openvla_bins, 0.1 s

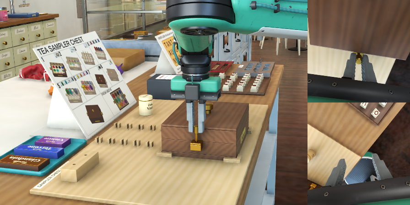R 347 -228 1656, 3 97 26, 89 -14 43, 55. L 103 59 1135, 3 96 26, 95 5 -31, 13. Base. Camera 451, -3 -97 -26

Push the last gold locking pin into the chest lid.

128 128 128 128 128 128 128 128 132 129 128 128 128 0 128 128 128
